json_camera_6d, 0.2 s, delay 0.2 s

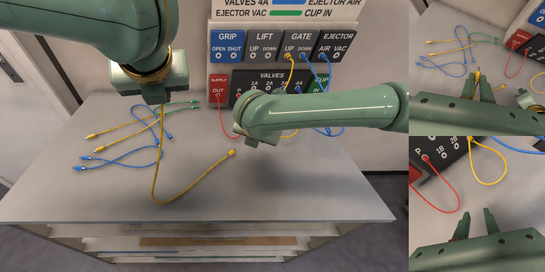R 156 2 511, 27 21 94, 89 33 -33, 31. L -92 -83 361, -10 15 98, 98 -13 12, 13. Base. Head 0 46. Camera 1287, 0 -69 -72
{"right": {"position": [0.156, 0.002, 0.511], "rotation": [0.377, -0.921, 0.093, 0.885, 0.330, -0.328], "gripper": 0.031}, "left": {"position": [-0.092, -0.083, 0.361], "rotation": [-0.146, -0.980, 0.135, 0.984, -0.130, 0.125], "gripper": 0.013}, "base": [0.000, 0.000, 0.000], "head": [0.000, 0.803]}

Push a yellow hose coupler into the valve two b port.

{"right": {"position": [0.100, 0.025, 0.539], "rotation": [0.412, -0.908, 0.083, 0.864, 0.359, -0.353], "gripper": 0.031}, "left": {"position": [-0.092, -0.083, 0.361], "rotation": [-0.146, -0.980, 0.135, 0.984, -0.130, 0.124], "gripper": 0.000}, "base": [0.000, 0.000, 0.000], "head": [0.000, 0.801]}
